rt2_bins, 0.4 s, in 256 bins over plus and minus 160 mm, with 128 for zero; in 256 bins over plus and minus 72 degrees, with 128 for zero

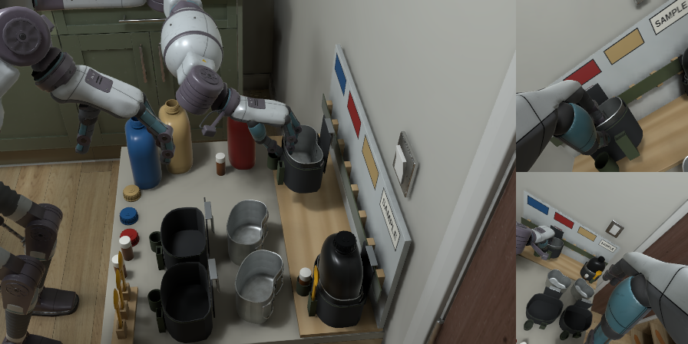R 569 -347 442, 0 0 -100, 100 0 0, 119, tips 21 -14 152, 30 130 154, 6 130 155. L 848 -49 182, 36 5 -93, -92 -13 -36, 1, tips 22 -47 153, 29 -68 154, 6 -69 154. Base. Camera 816 -1060 1102, -2 71 -70, 100 4 1

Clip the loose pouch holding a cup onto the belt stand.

0 128 128 128 128 128 128 0 128 128 128 128 128 128 128 128 128 143 131 114 128 128 128 255 128 128 128 128 128 128 128 128 128 128 128 128
